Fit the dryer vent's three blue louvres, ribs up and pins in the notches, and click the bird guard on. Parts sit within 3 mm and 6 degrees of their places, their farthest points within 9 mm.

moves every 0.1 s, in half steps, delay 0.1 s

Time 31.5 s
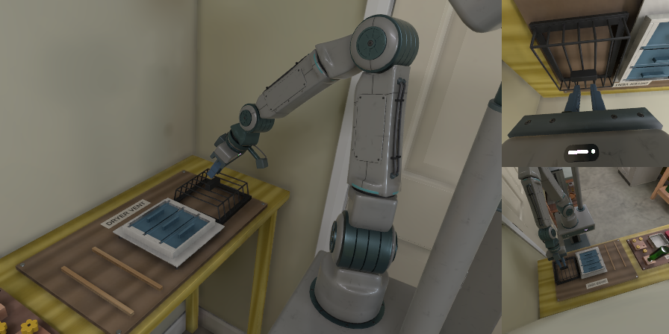C528 R477636493454585526450499413019e557530435

hold
hold
R500502500500500500540
R500504500500500500540
R499508501500500500540
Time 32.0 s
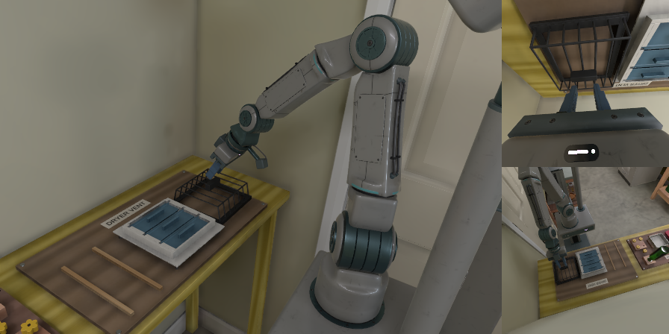C528 R477637493454585526451500413046e557530435

R499508501500500500516
R499508501
R497510500
R496520501
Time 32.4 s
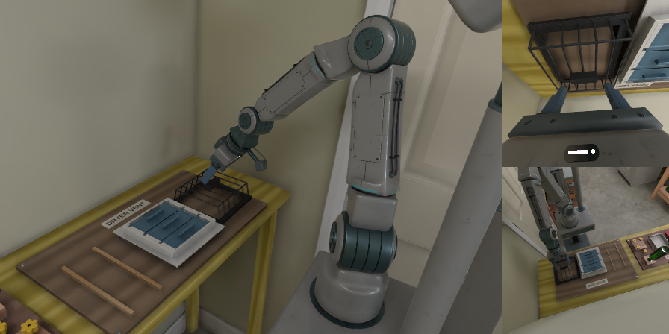C528 R477638493454585526451500413075e556530437

R494530506
R494530506
R496522504
R499510501
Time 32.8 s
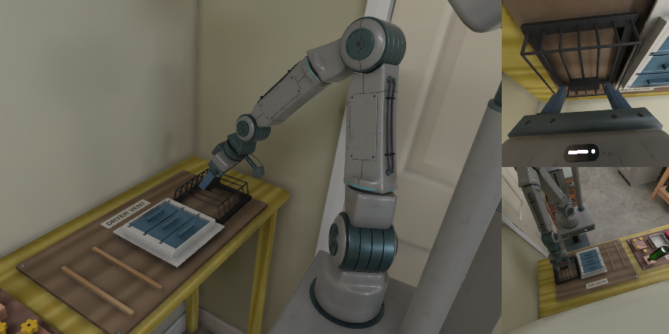C528 R476644494454585526451500413075e554532441

hold
hold
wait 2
R500500500500498500469
hold
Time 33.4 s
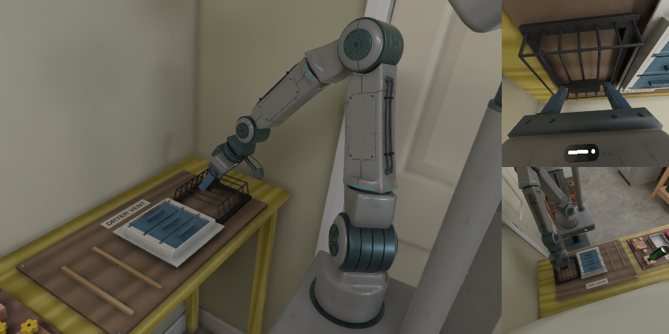C528 R475644494454585526451500413075e553532442

hold
hold
R500494500
R500482500
R500458500
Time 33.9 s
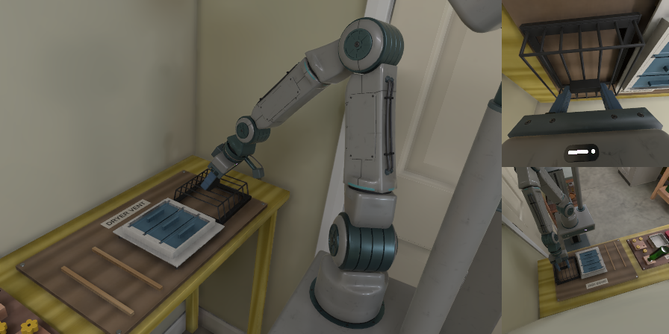C528 R475644494454585525451500413055e553532442

R499432496
R490420484500502500500
R480428464499502499500
R465450443499502499500
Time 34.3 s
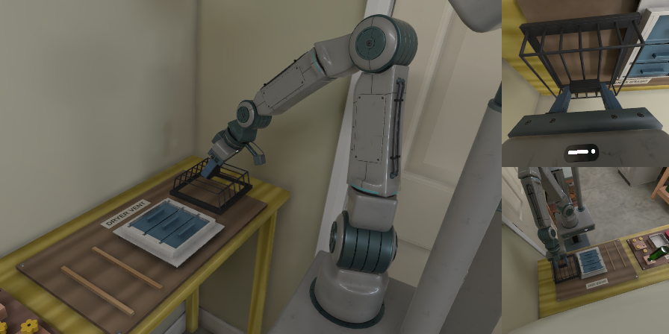C528 R475632493454585525451500413055e556529433

R454474423497502500500
R447492410497502500500
R444498404497502500500
R443500405497502500500
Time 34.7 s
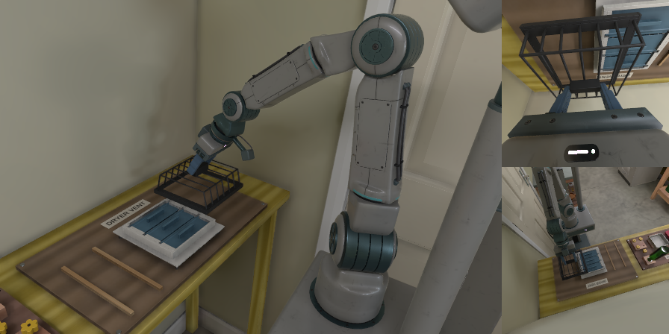C528 R466625478455586525449499414055e553527421

R444504407497502500500
R450512418497502500500
R462520437
R477524461
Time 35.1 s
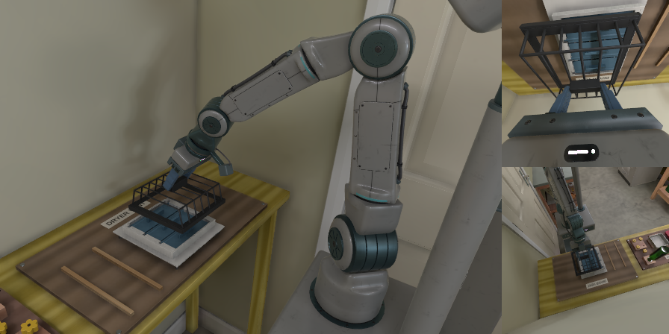C528 R455627459456587524448498414055e550527419

R489524483
R496516496
R500508500
hold
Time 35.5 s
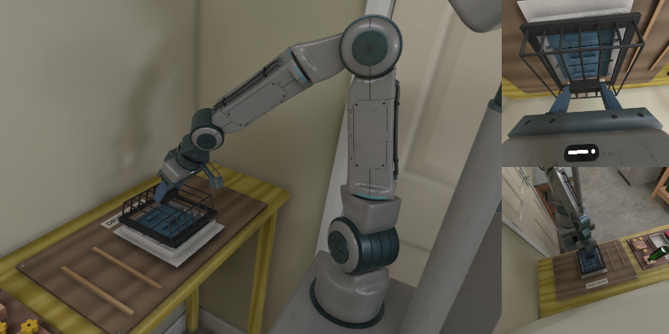C528 R452631454456587524448497415055e547528423

hold
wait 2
R501502501
R503506503
R503510503
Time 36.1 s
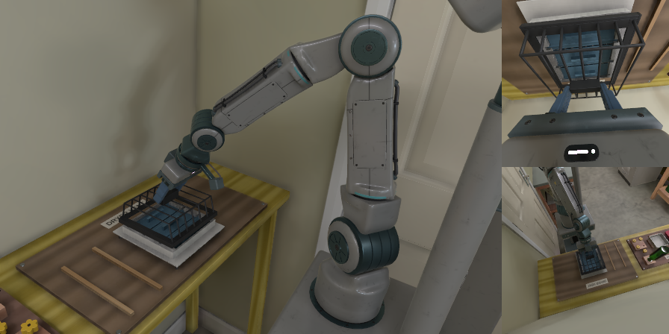C528 R452632454456587524448497415055e547528423

R501510501
R500506497
R502504493
R502504493
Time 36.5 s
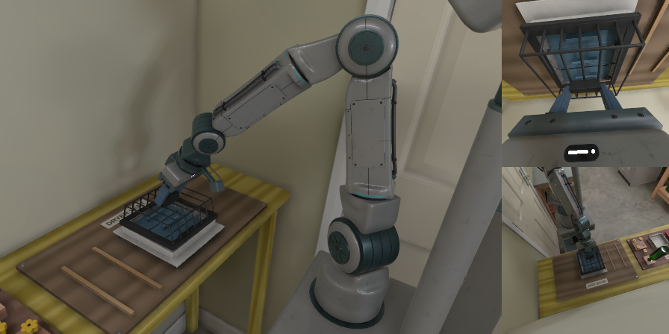C528 R452634454456587523448497415055e546528424

R502506496501500501500
R501510499504502502500
R500514497507502502500
hold
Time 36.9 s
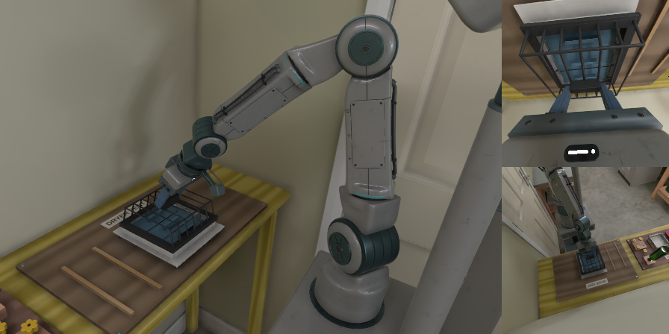C528 R453635453455586525448498415055e545528423

hold
hold
hold
R500506500
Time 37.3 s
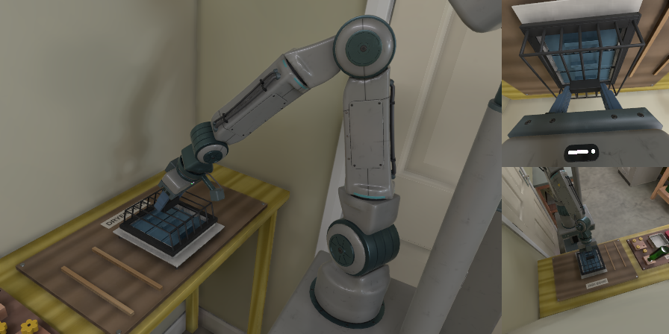C528 R453636453455585527448500415055e544528423

R500512500
R499518501
R500524500
R499528501
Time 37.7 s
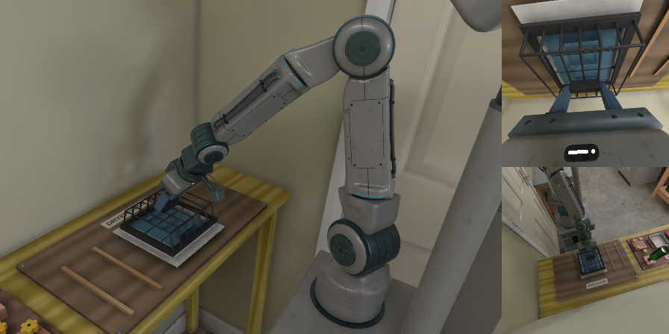C528 R453636453455585527448500415055e544529423

R499532501
R499534501
R499532501
R500526500
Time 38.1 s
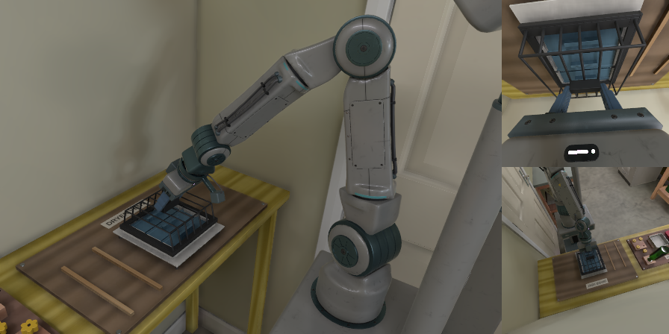C528 R453636453454584528448500415055e543529423

R500518500
R500508500
R499502499
R499496499
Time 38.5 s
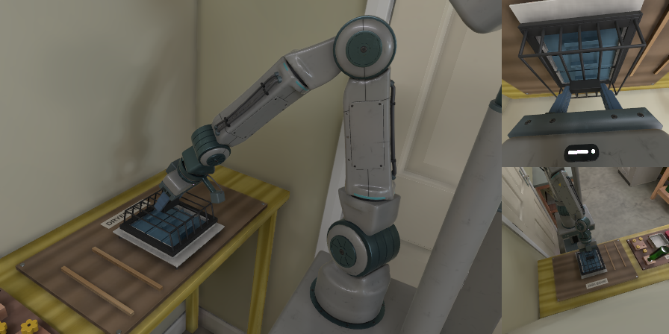C528 R453636453454584528448500415055e544529422

R499494499
hold
hold
R499494499499498499524
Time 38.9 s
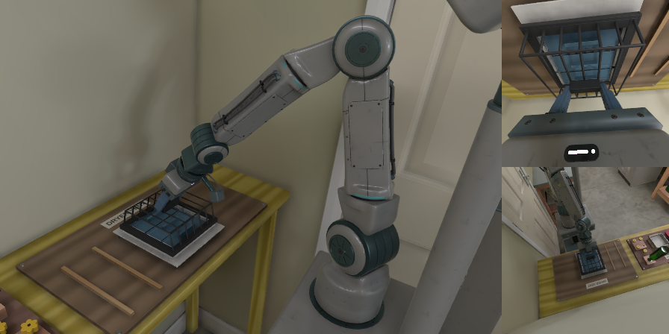C528 R453636453455585528447500415055e544529422

hold
hold
hold
R503500500
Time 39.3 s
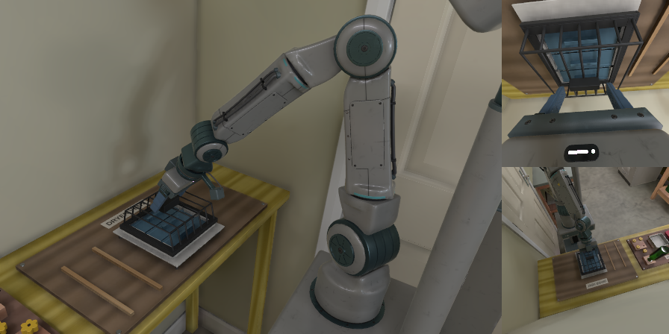C528 R452635453455585527448500414079e544528422

R504490499
R507474496
R517450489
R532436481
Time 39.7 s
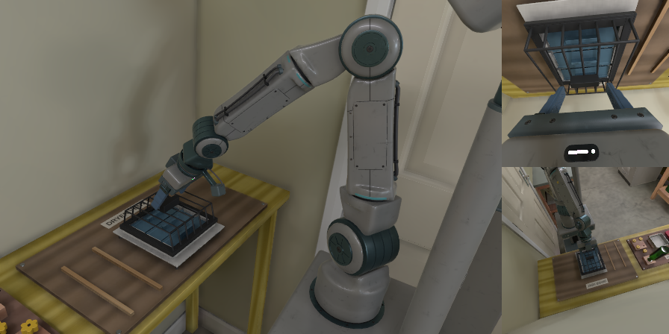C528 R453632452455585527448500415079e546528421

R547434471
R552444464
R543458470
R530474479
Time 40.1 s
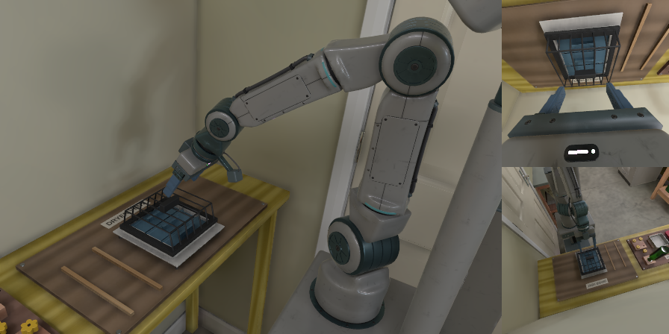C528 R463619447455585527448500415079e558527400

R514488492
hold
hold
hold
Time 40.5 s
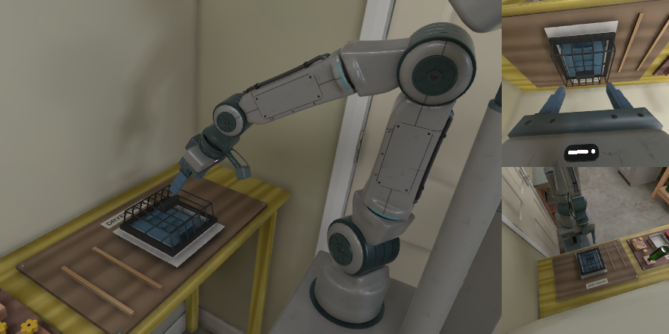C528 R465617445455585527448500415079e563527394

hold
hold
hold
hold
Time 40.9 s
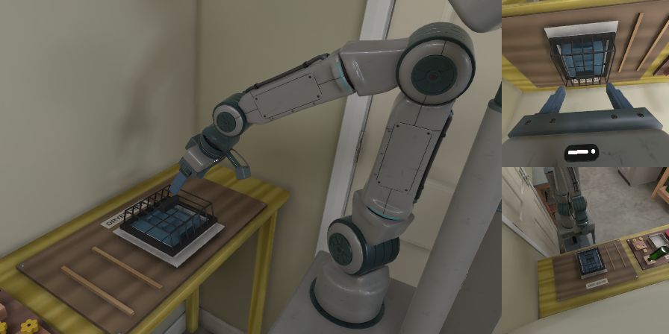C528 R465617445455585527448500415079e562527394

hold
hold
hold
hold
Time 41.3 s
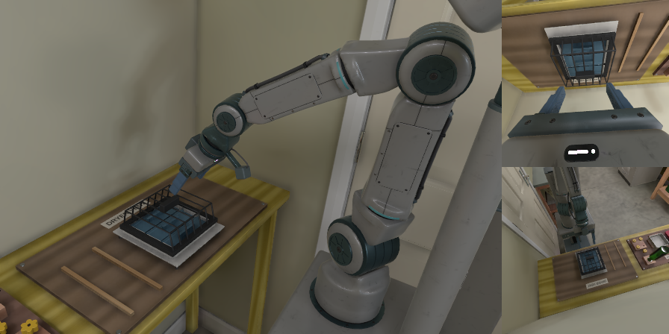C528 R465617445455585527448500415079e562527394

done
